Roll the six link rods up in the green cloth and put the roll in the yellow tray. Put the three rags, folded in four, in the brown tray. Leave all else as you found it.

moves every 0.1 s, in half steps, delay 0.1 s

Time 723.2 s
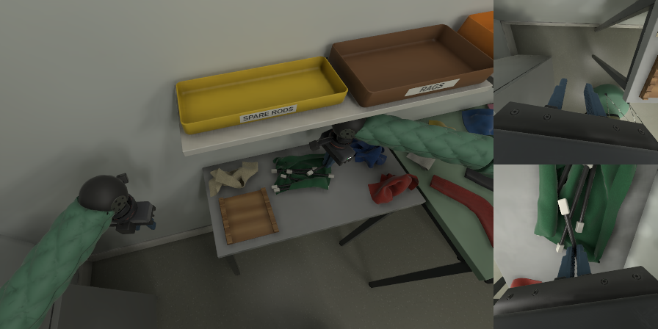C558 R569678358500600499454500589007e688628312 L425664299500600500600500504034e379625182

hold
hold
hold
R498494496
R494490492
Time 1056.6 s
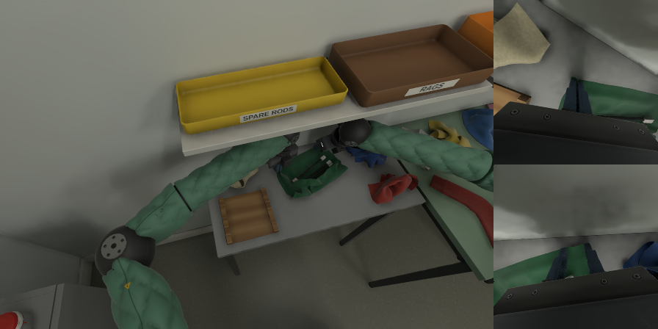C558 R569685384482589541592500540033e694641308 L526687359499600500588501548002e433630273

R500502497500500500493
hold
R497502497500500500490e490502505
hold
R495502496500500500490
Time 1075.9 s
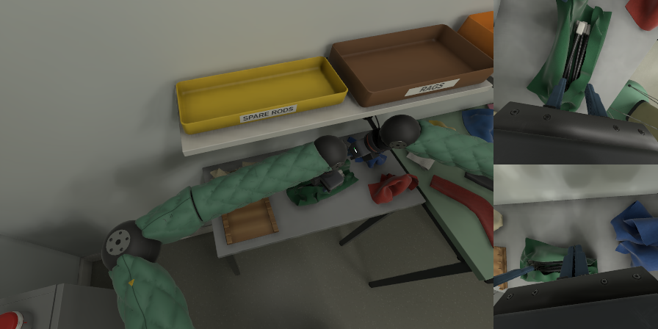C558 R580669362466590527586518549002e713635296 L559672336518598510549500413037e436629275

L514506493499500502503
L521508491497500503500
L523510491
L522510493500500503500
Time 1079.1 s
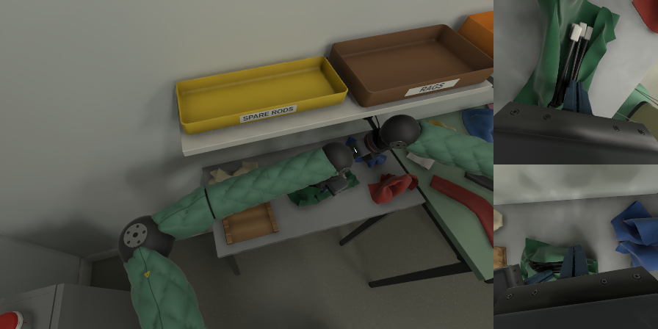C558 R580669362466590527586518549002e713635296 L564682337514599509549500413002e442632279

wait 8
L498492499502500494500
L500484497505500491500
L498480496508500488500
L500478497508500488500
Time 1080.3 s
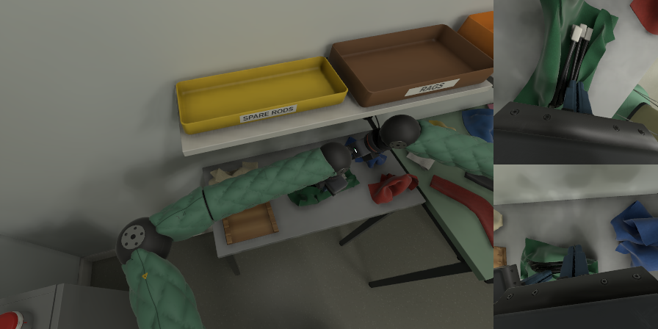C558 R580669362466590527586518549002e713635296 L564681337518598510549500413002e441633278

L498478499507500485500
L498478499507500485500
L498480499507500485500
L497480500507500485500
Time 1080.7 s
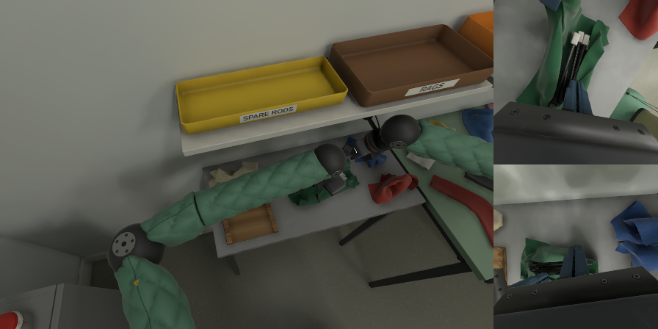C558 R580669362466590527586518549002e713635296 L564677337527595515549500413002e436635275

L496482502509500484500
L497482503510500485500
L496484502508500488500
L497486500505500491500
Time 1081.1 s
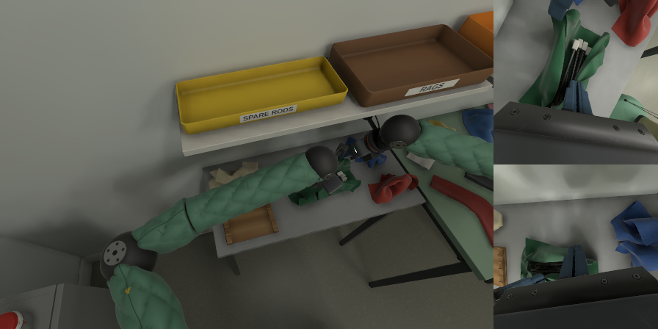C558 R580669362466590527586518549002e713635296 L564673337537590522549500413002e431638270

L499490502502500494500
hold
L498498499
hold
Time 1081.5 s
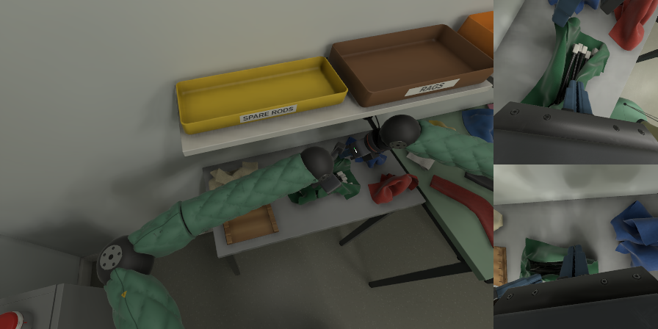C558 R580669362466590527586518549002e713635296 L564672338540589523549500413002e430639270

hold
hold
R496502502501500498500
R493506508503500497500
R491510511504500495500
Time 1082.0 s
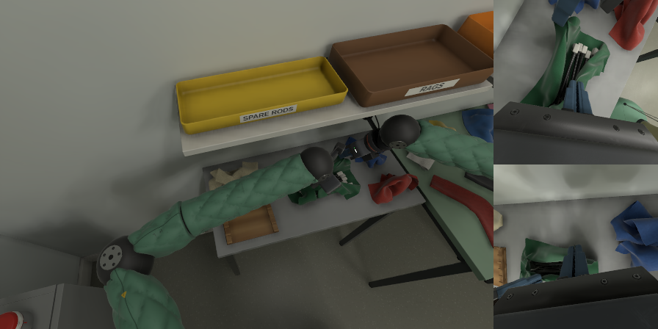C558 R580669362466590528586517549002e712635297 L564672338540589523549500413002e430639270

R491512513504500495500
R490514515504500495500
R490514515502500494500
R490514512504500493500
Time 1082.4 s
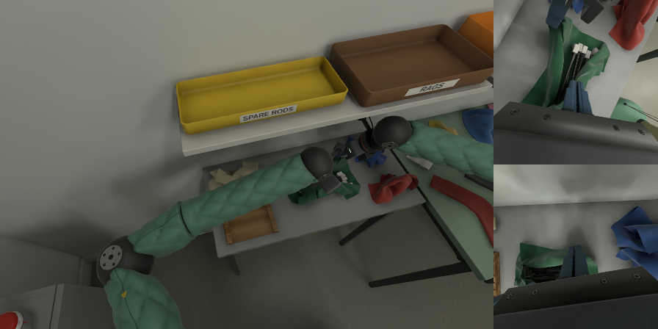C558 R578673366469590530586513549002e709636299 L564672338540589523549500413002e430639270

R490514512504500493500
R490516512504500493500
R492518512502500494500
R494518510501500493500
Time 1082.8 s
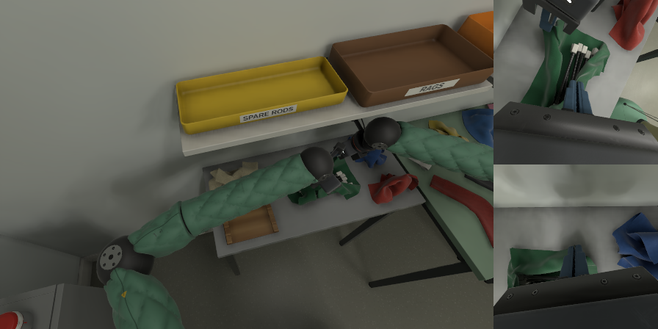C558 R576677369474591532587507549002e705637302 L564672338540589523549500413002e430639270

R492518512501500493500
R491516511502500491500
R492516509501500493500
R493514508502500494500e478502513
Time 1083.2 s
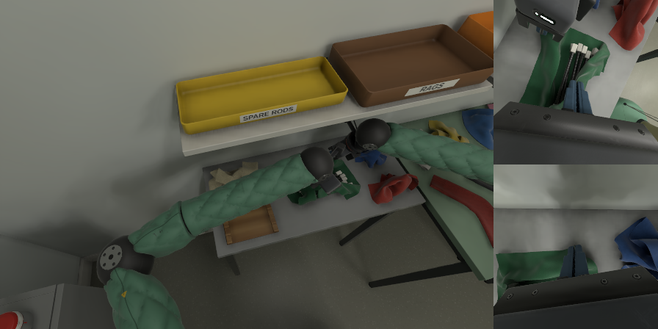C558 R575681371478592532587503549002e703638304 L564672338540589523549500413002e430639270

R496514507501500496500
R496510505498500496500
R496510502495500496500
R496508502
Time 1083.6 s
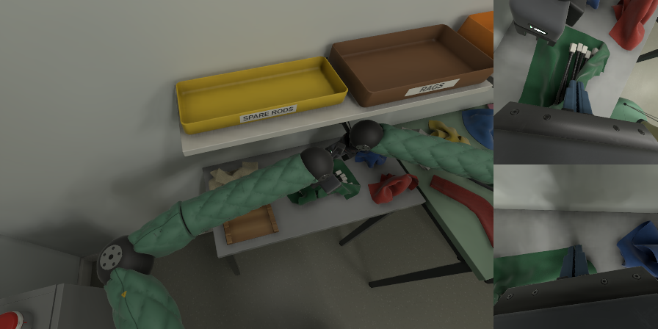C558 R574684373482593532587500549002e699638305 L564672338540589523549500413002e430639270

R499506502497500497510
R502502501498500499508
R504502501498500499514
R506502502
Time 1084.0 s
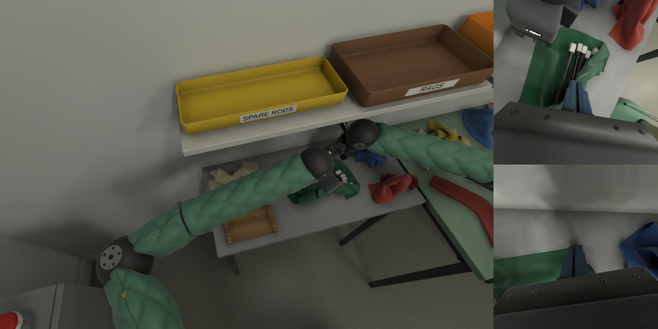C558 R574686374483594530587500549011e699638306 L564672338540589523549500413002e430639270

R506500502500500500513
R506500502
R507500501500500500508
R504500501
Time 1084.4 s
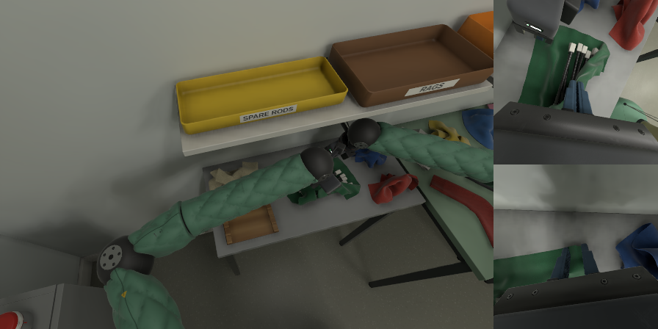C558 R575686375483594530587500549030e700638305 L564672338540589523549500413002e430639270

R504500501500500500506
R504500501
R506498500
R505492497497500500500
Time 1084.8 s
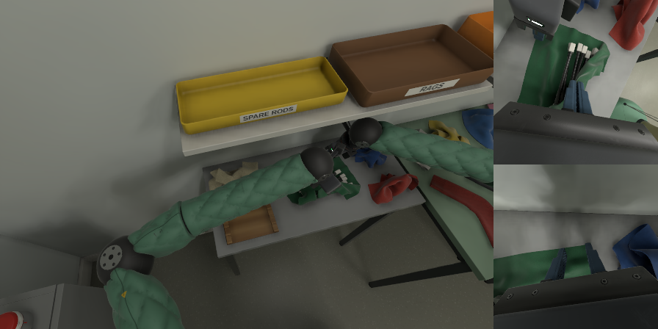C558 R577686375483594530587500549036e700638305 L564672338540589523549500413002e430639270

R505482494494500500500
R506468490490500502500
R509458484487498502500
R511460481486498501500
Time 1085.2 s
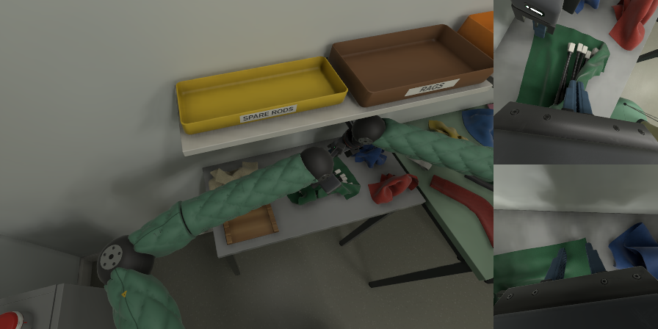C558 R578682374482595525587504549036e701636304 L564672338540589523549500413002e430639270

R511466481487500500500
R514476478489500498500
R519482472489500498500e505494497
R524488463489500498500e516494490
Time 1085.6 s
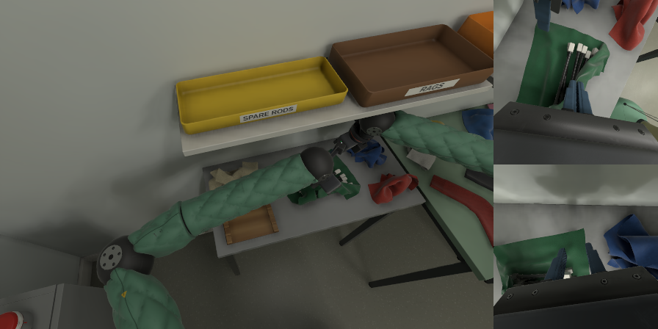C558 R581676370482597516587508549036e703634303 L564672338540589523549500413002e430639270

R527488457490498499500
R529490451489498498500
R533490449489500498500
R530492447490500499500
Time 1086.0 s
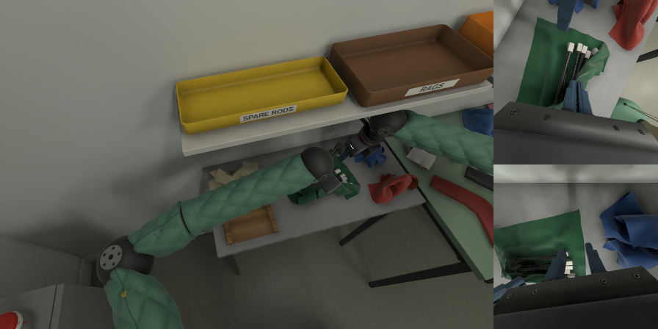C558 R587674361483598508586511549036e710633299 L564672338540589523549500413002e430639270

R533492447491498498500
R529492451491498498500
R526492454491498498497
R519494463493500499500e515496489
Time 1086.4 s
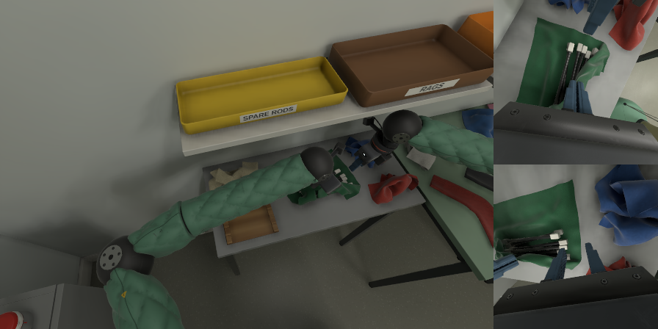C558 R594674351484599502586513549036e716633294 L564672338540589523549500413002e430639270

R514494472496500499500 Le503500503
R509494484
hold
hold
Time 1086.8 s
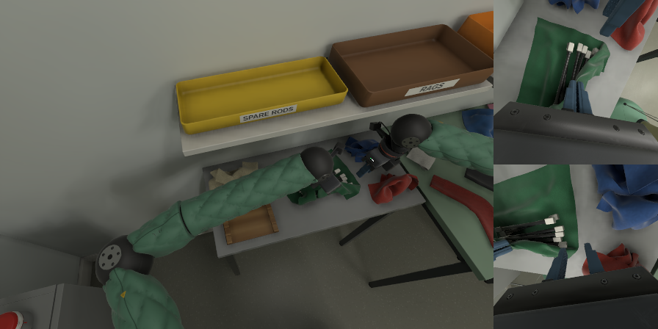C558 R597673346484599500586514549033e718631292 L564672338540589523549500413002e430638270

hold
hold
hold
L497496500500500497500
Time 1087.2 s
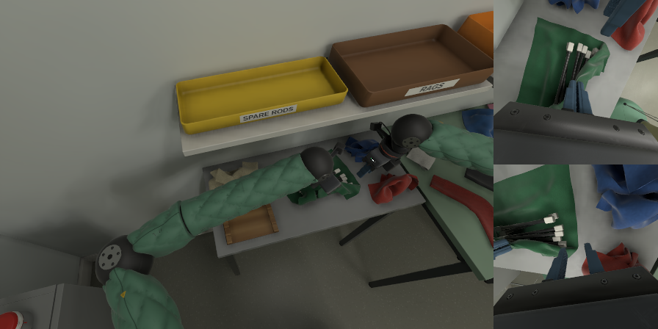C558 R597673346484599499586514549033e719631292 L564672338540589523549500413002e430638270

L495496506498502496500
L491496511494504495500
L491496511492506493500
L491496511492506493500
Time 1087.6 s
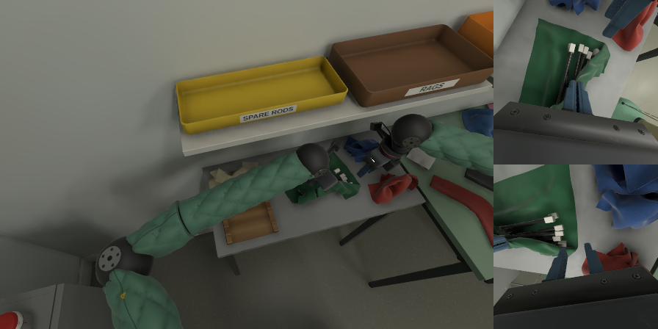C558 R597673346484599500586514549033e719631292 L562672340544588519547495412002e429640269

L492498512492504493500
L492498512492506493500
L492502512491506492500
L491506511491506492500
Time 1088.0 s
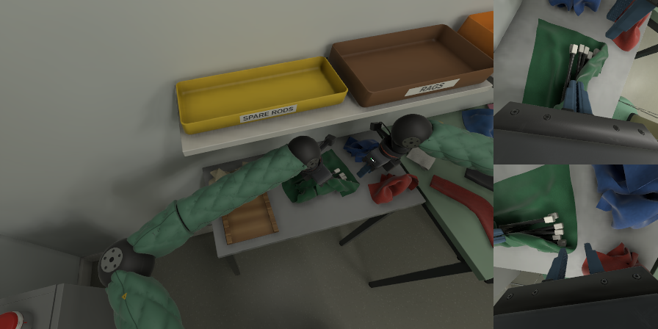C558 R597673346484599500586514549033e719631292 L561672343549587512543488411002e429643269

L491510511491508492500
L492508509491506492500
L495506506492504493500
hold
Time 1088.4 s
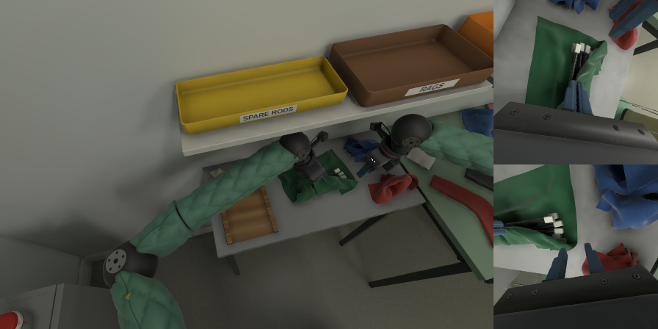C558 R597673346484599499586514549033e719631292 L560674345554584504538480410002e430647269

hold
hold
hold
R497498497500492500500
